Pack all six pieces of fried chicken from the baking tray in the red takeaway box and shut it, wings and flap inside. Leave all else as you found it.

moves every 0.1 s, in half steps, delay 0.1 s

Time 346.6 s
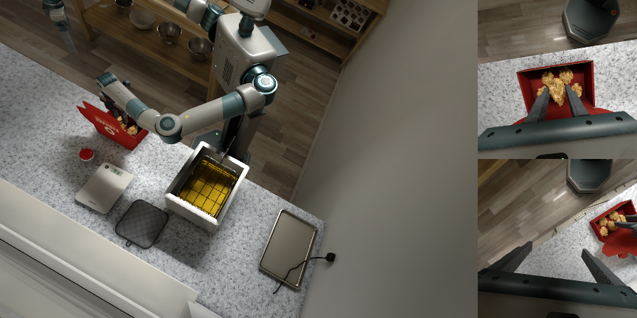C560 R352723497500600500536500407128e409663561 L406779435500600500589500455042e476710386

L504528499
L502558499
L502576499
L502576499
L502556499
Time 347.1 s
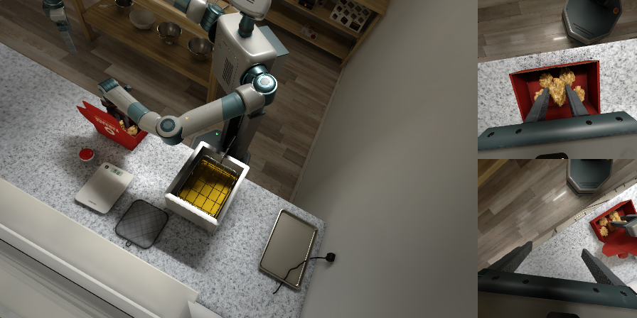C560 R352723497500600500536500407128e409663561 L406791434500600500589500455042e477716387

L504532499500500500506
L504512501
hold
hold
hold
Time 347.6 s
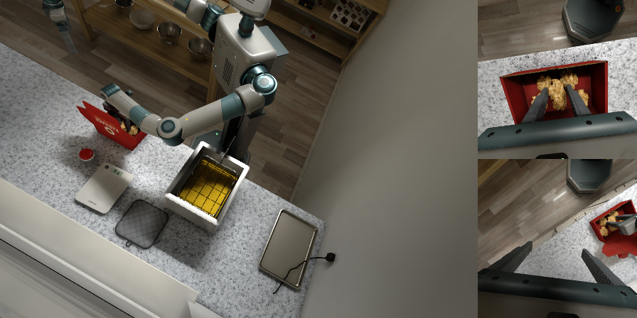C560 R352723497500600500536500407128e409663561 L406796435500600500589500455048e477718388

R504502483500508498500 L502462499
R507510463501516496494 L504424499500502500500
R512518437501526494500 L516386496497514503500
R514526419501534494479 L533374494493530504500
R517530407502538492500 L551380488487552509500
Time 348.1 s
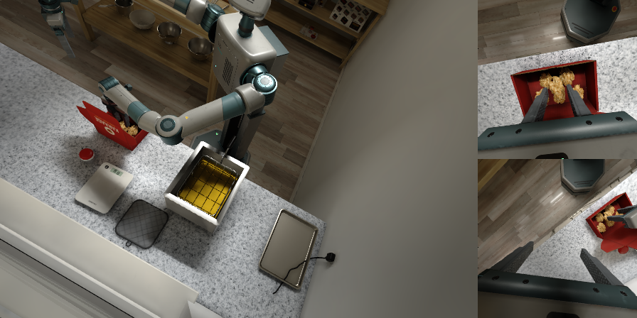C560 R353726488503600501523500403101e407664553 L408780434498600498586500448048e477709384

R518534404502538492479 L564396483484568513496
R519536402500538492500 L573412473483578516500
R518536399500538494480 L575420464485582519492
R518536399500538494500 L575422447486582521500
R518536399500538494479 L573420432488582522497
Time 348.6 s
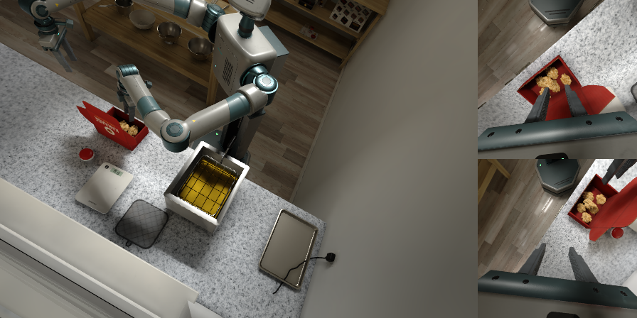C560 R356734466509600500494501400060e405669532 L422759428481598492544501410040e487695367

R518536399498538493500 L570420411492582523500
R518538399498538493497 L566424395496582524500
R517538401497536495500 L558442385500582525500
R518540406497534495500 L548464384502580525500
R515536417497530495500 L530500400504574524500
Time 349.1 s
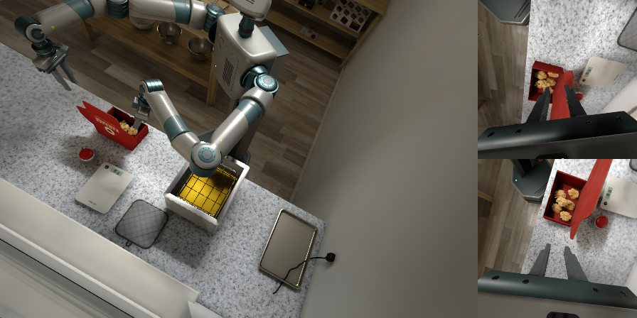C560 R359743444514599495466501406035e408676511 L435745406462592507483501401037e519691340

R512534435497524495500 L513528425505564520497
R508524461499516498500 L500534459503542513497
R504516483498508500500 L496524484500522506500
R502506499
hold
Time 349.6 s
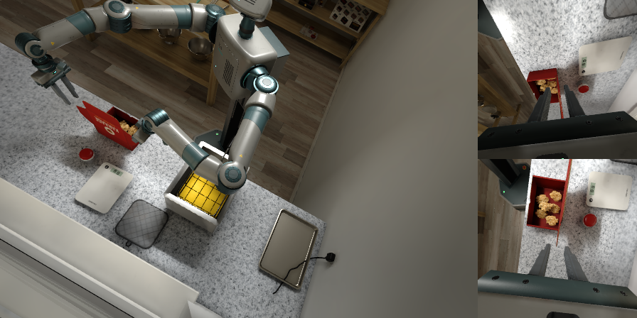C560 R360748434516598493455501411035e411681501 L436750395458588522454500411034e535697334

L501498504
hold
hold
hold
hold
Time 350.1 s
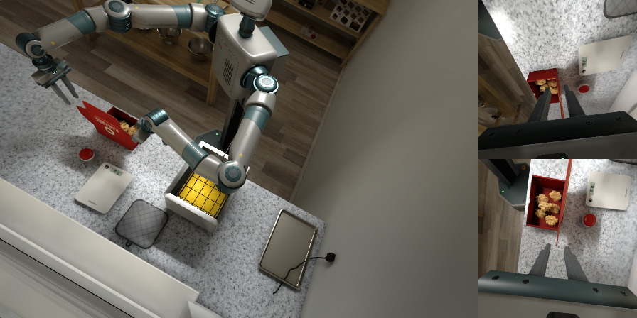C560 R360748434516598493455500411035e411681501 L436751395458588522455500411034e535697334

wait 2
R505498505
L501498504
L500498506
L500498508
hold
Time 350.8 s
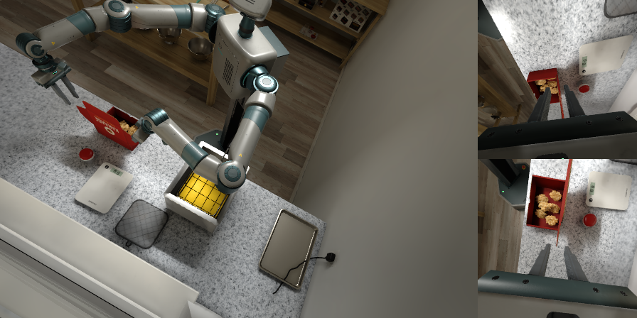C560 R360748435516598492455500411035e411681501 L436751396458588522455500411034e534697334

hold
hold
R510512501 L499522504
R517528498500500500496 L495546505500500500497
R524548496 L489572510
R524558496500498500491 L482582514500500500494
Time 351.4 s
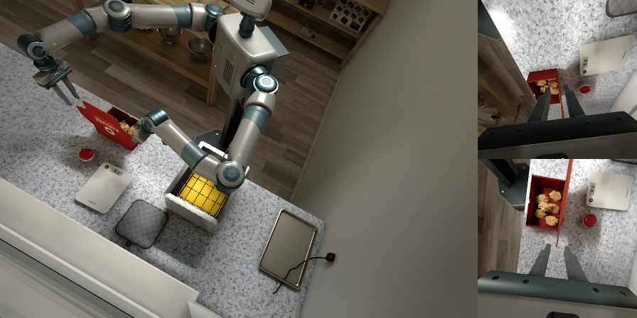C560 R362752434516598493455500411031e410683502 L435755397458588522454500411031e533701335

R519564497 L475582516
R515560498e502530492 L473572518e478532513
R512546501 L480550515e475534516
R508524502 L487528509e483520510
R508510502 L496512507e488514507
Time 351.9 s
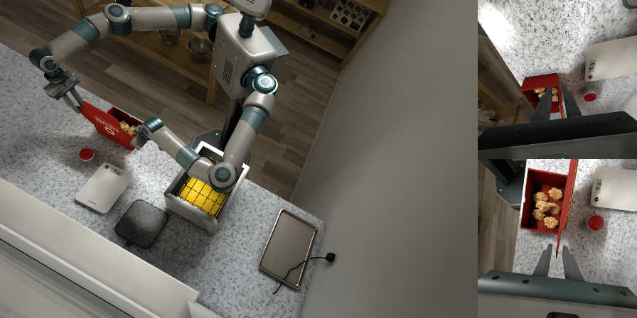C560 R365764433516599493456500410026e409688504 L430771400458588522454500411026e529709338

Le493506504
hold
R503498503500500500474 L502498500500500500474
hold
hold
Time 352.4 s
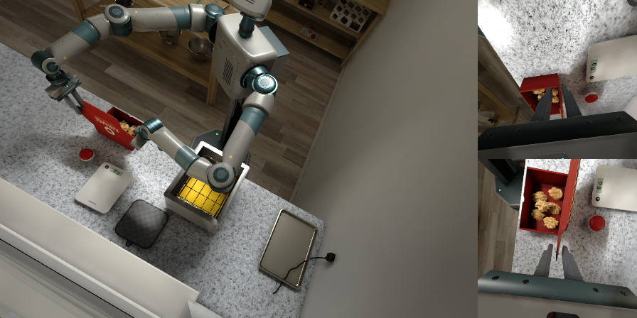C560 R365765433516598493456500410001e409688503 L430772400458588522454500411009e529710338

L501498502
hold
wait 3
R505498505
hold
hold
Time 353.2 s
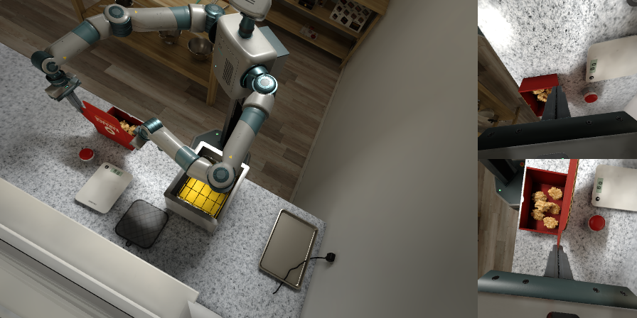C560 R365765433516598493456500410001e409688504 L430772400458588522454500411001e528710338

hold
hold
R508498508500520500500 L504498509500482500500
R513498516500540500500 L508498518500460500500
R519498521500562500500 L509498531500438500500
R523498524500574500500e485478568 L507498537500426500500
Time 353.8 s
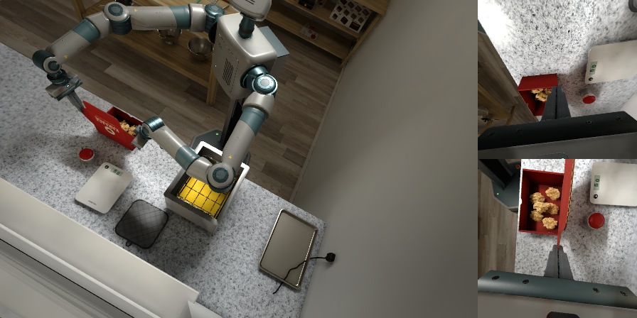C560 R366765434514599491443501418001e407686511 L430772401456588515468500405001e527711339

R527498523500582500500 L504498542500420500500
R528498520500584500500 L498498541500416500500
R531498516500586500500 L494500540500416500500
R534498513500584500500 L488500538500416500500
R535498509500584500500 L484500537500418500500
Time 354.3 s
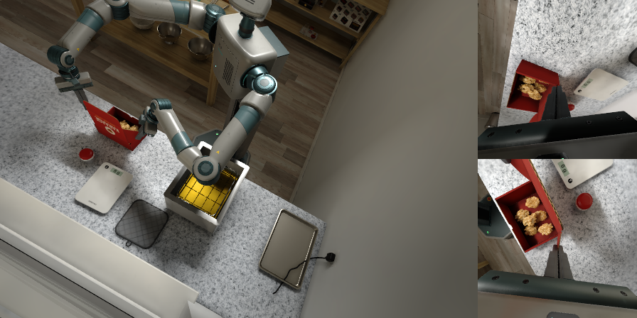C560 R372765438506599484406500466001e404679526 L430772409455588486529500404001e508718352

R536498505500584500500 L482500537502418500500e397496589
R537500501496584501500e504464509 L478502536500418502500e397462589
R537502501491582502500 L479504534495420505500e396438593
R535508507480574505500 L481512534484428513500e402436599
R536516513466564510500e497494567 L485518533474438520500e408444611
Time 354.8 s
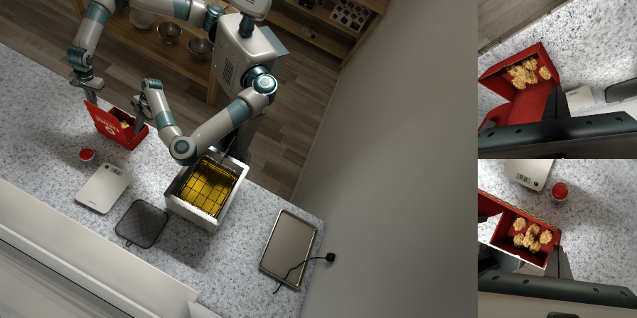C560 R379765439493598480404499530001e405671532 L426772416470586459580499440001e485711372

R532524521457544514500e494530597 L492526531464458526500e419456614
R527530525452526517500e494560612 L499530527458476528500e432466613
R524532527452512519500e499592617 L505532522456488528500e441476617
R521536524453504521500e505624619 L508534517454496527500e448486621
R519538521453500521519 L509536513452498525500e459504622
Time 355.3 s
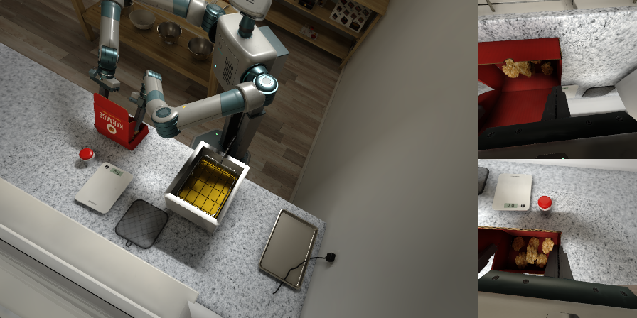C560 R384771444473583452416504554001e405685558 L425778422469563429593504463001e470704398

R516532517464498518500 L508528508462502519500
R512520509479498511500 L505518503476502512500
L504508499
L505502497498500501500
hold
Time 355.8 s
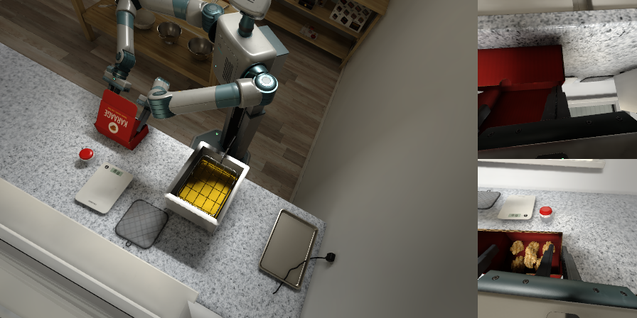C560 R386776447465568435415507553020e408701570 L425783423463541417592506462001e466707411

hold
L502500500
hold
hold
R503498497
hold
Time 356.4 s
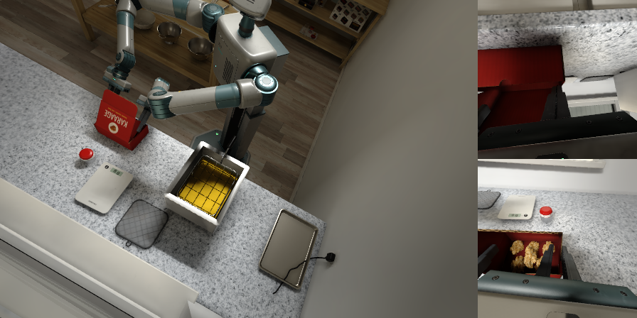C560 R386776447465568435415506553020e408701570 L425783423463541417592506462001e466707411

hold
hold
R506494501
R513476522
R520454542502498500500
R521434555509486498500e516444558
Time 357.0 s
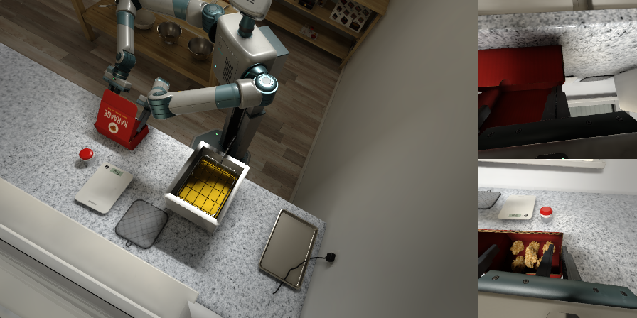C560 R387774449465568435415506552020e409699574 L425783423463541417592506462001e466707411

R519424556516472496505e516414550 Le500500500
R512426542522460495500
R508432525524456496500
R505438512526454496512
R503438503529448499500
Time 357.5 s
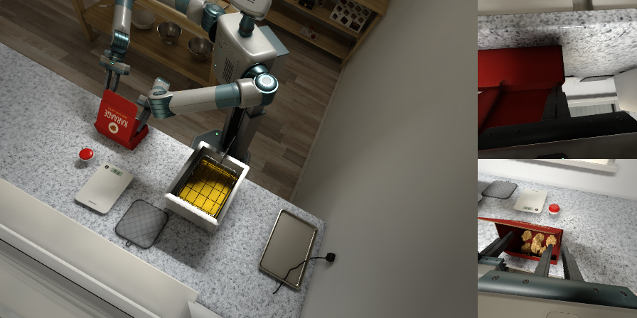C560 R390760459482577439405503532037e411678579 L425783423463541417592506462001e466707411

R505436497534442503500
R506432485535434507513
R507428471536430511500
R506430452535428517512
R503434431533426523500
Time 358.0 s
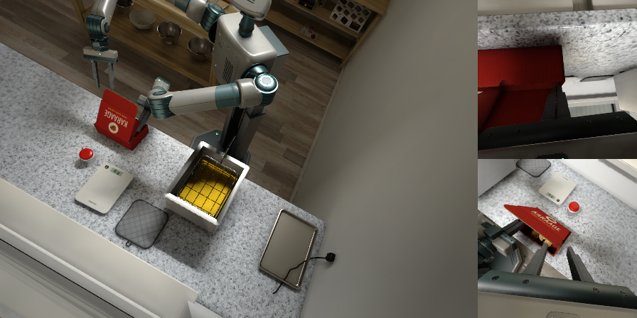C560 R389745456502590457401496486062e409665563 L425783423463541417592506462001e466707411

R504448412530426526512e490458345
R507462401527426530500e498464338
R514484405523428533500e504476354
R525506418518428536500e507488382
R533528444512434534500e506498421
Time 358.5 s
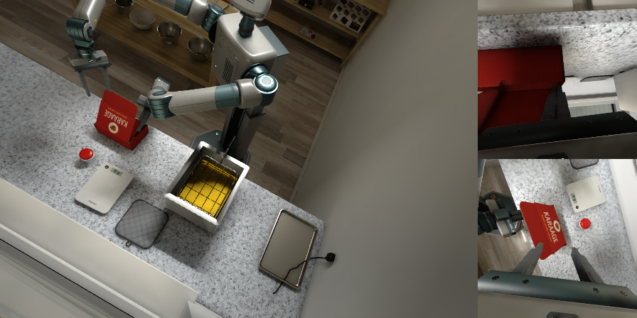C560 R391737437500598479427486433074e408658532 L425783423463541417592506462001e466707412

R539542477507444529500
R537550507505462520500
R533552531504480509500
R528554536508492500500
R523560533514498493500
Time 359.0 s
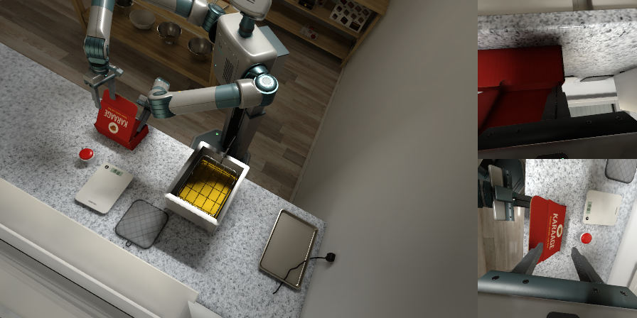C560 R398747435491598483455480413074e408660529 L425783423463541417592506462001e466707412

R518564527521500489500
R517570523527502484500
R513570516531502483500
R505568503534500482500
R498560491536500482500
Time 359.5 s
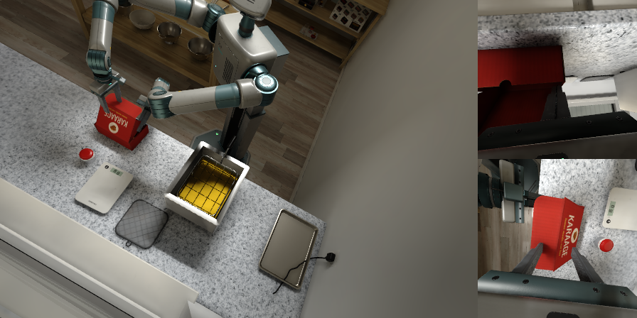C560 R400761440500600501455501411074e407668519 L425783423462540417592506462001e466707412

R494554482535500484500
R495538480528500487500
R499522487
hold
hold
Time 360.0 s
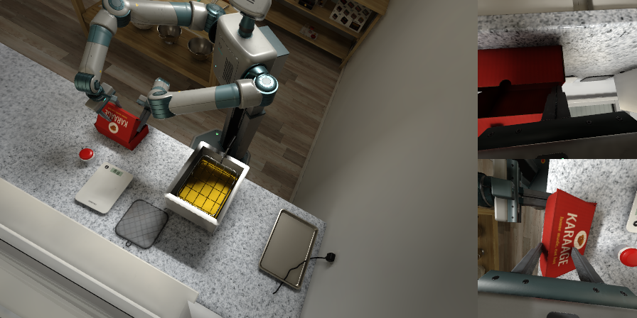C560 R399770438511597522456524413074e411677502 L425783423463541417592506462001e466707412

hold
hold
hold
L504500499502500500517
hold
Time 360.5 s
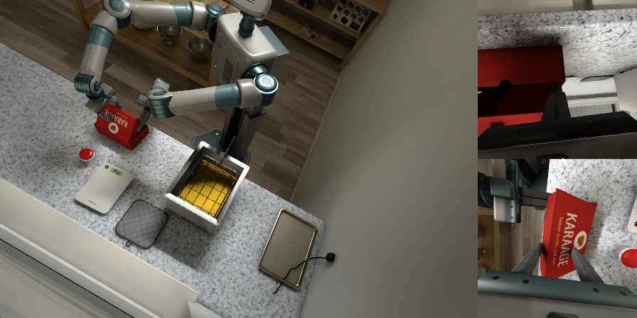C560 R399770438511597521456524413074e411677502 L425783423463541417592506462001e466707412

hold
R502498499
L512496511e497496512
L525492531e489480534
Re504500493 L539484549e486470556
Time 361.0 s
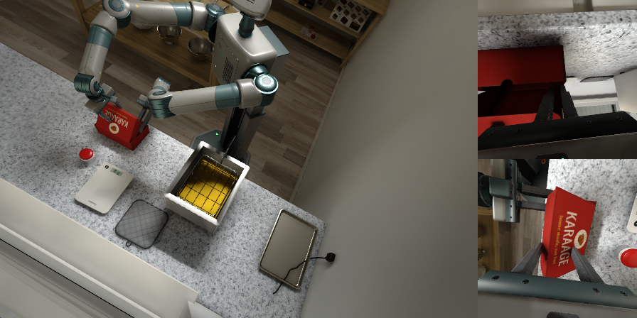C560 R399770437511597521456524413074e411677502 L427782425462542417592507461018e466705414

L551478558e484460564
L564472539e488450548
L580470504e493446521
R504506501495500503500 L595466468e498440493
R505516503485500509500 L606462449e499442479
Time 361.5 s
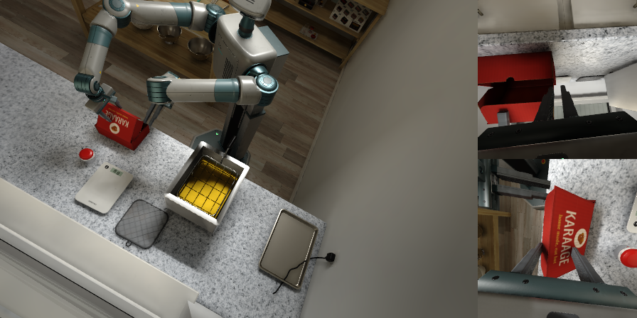C560 R399770438510597520456523413074e411676502 L441777431462542418592507461018e463695422

R506526508476500512500 L603464446
R508530510471500515500 L586468456e503460480
R507530512469500517500 L559478470e502470492
R508530510467500516500 L531488483e501482496
R508530510467500516500 L512494493e501494496
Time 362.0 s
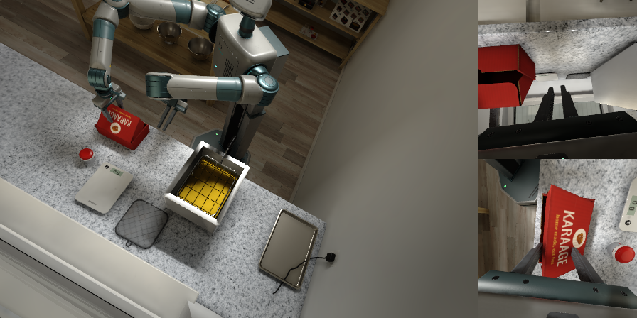C560 R400776440499600499455499411074e406675518 L457771423462542418592507461018e464686419

R508530508467500514500
R508528508479500509500
R510526509496502501500
R511524513515502491500
R513524514526500486500
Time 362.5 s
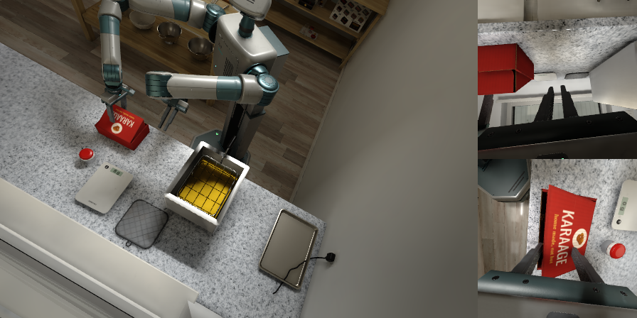C560 R401782442493599487455485412075e405677526 L457771423462541417592507462018e464686419

R511522513531500483509
R510520511533500484500
R507518506529500485500
hold
hold
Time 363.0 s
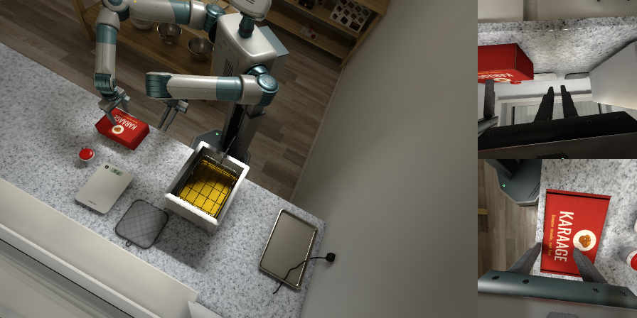C560 R402785443503600506455507411083e406680516 L457771422462542417592507462018e464686419

hold
hold
hold
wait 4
L503500495
hold
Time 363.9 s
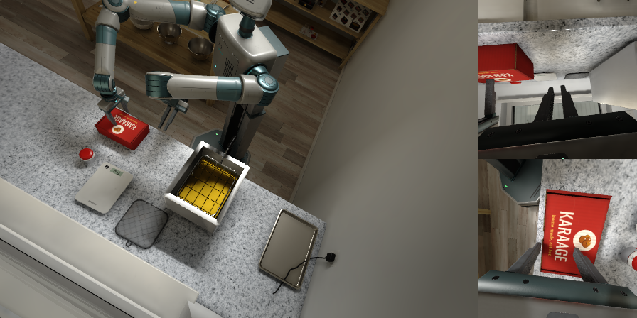C560 R402785443503600506455507411084e406680515 L457771422462542417592507462018e464686419

hold
hold
R504478501e503490488 L502500499500500500540
R501450502e504468499 L502500499500500500540
R489414512 L502498499500500500540
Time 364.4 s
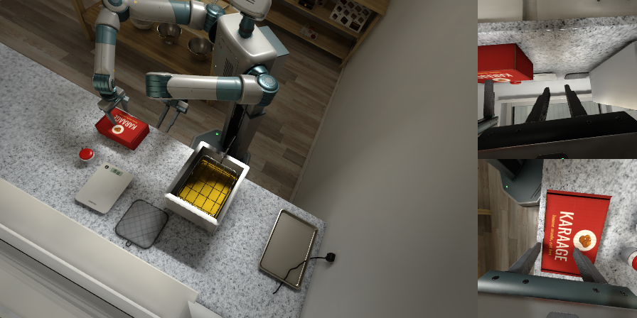C560 R402783444503600507455508411084e407678515 L457771422462542417592507461058e464686418

R473396526 L504498501500500500522
R449398547
R430412565 L504498501
R417426576
R413434575
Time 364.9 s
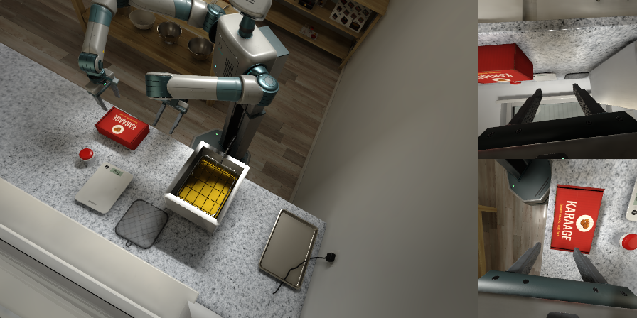C560 R390763454504600507455508411084e406668528 L457771422462542417592506461080e464686418

R424444565e501482546
R439454553
R462468534
R480482520
hold
